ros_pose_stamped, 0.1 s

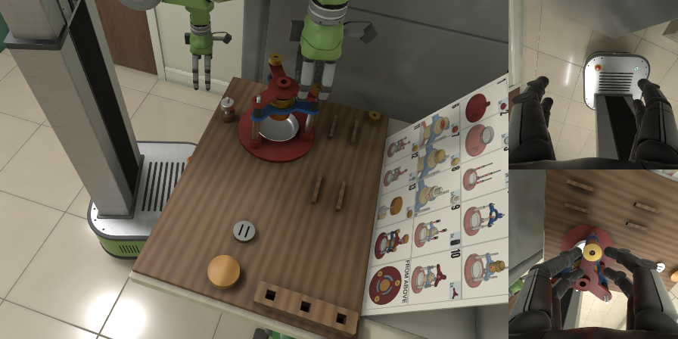R 450 -276 1032, 0 0 -100, -4 -100 0, 32, tips 19 -24 147, 18 24 147, -18 24 146, -18 -24 146. L 208 161 696, 0 0 -100, 0 -100 0, 126, tips 18 74 147, 18 -74 147, -18 -74 147, -18 74 147. Base. Camera 303 -825 1526, 6 58 -81, 100 -2 6
right_pose: {position: {x: 0.4502, y: -0.2757, z: 1.0322}, orientation: {x: 1.000, y: -0.018, z: 0.000, w: 0.000}}
right_gripper: {position: 0.0317}
right_thumb: {thumb_x: 0.0188, thumb_y: -0.0237, thumb_z: 0.1470}
right_index: {index_x: 0.0184, index_y: 0.0240, index_z: 0.1468}
right_middle: {middle_x: -0.0184, middle_y: 0.0237, middle_z: 0.1463}
right_ring: {ring_x: -0.0184, ring_y: -0.0237, ring_z: 0.1464}
left_pose: {position: {x: 0.2084, y: 0.1608, z: 0.6959}, orientation: {x: 1.000, y: 0.000, z: -0.001, w: 0.000}}
left_gripper: {position: 0.1261}
left_thumb: {thumb_x: 0.0184, thumb_y: 0.0740, thumb_z: 0.1466}
left_index: {index_x: 0.0184, index_y: -0.0741, index_z: 0.1465}
left_middle: {middle_x: -0.0184, middle_y: -0.0740, middle_z: 0.1466}
left_ring: {ring_x: -0.0184, ring_y: 0.0741, ring_z: 0.1465}
base: {forward: 0.0000, left: 0.0000, turn_left: 0.000}

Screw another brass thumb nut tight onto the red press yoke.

right_pose: {position: {x: 0.4502, y: -0.2755, z: 1.0315}, orientation: {x: 1.000, y: -0.016, z: 0.000, w: 0.000}}
right_gripper: {position: 0.0300}
right_thumb: {thumb_x: 0.0188, thumb_y: -0.0207, thumb_z: 0.1470}
right_index: {index_x: 0.0184, index_y: 0.0215, index_z: 0.1468}
right_middle: {middle_x: -0.0184, middle_y: 0.0219, middle_z: 0.1463}
right_ring: {ring_x: -0.0184, ring_y: -0.0213, ring_z: 0.1464}
left_pose: {position: {x: 0.2084, y: 0.1609, z: 0.6957}, orientation: {x: 1.000, y: 0.000, z: -0.001, w: 0.000}}
